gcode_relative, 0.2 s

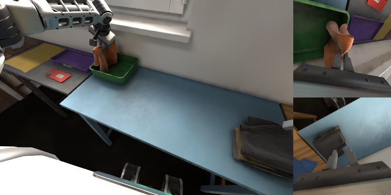R 299 -302 983, 19 9 -98, 34 93 15, 30. L 626 392 937, 35 46 -82, 13 84 53, 9. Base. Head 14 52. Camera 113 19 1232, 60 15 -78, 25 -97 0

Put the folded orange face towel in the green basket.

T2 G91 G1 X0.9 Y2.5 Z-3.3 A1.2 B0.0 C0.2 S4.2
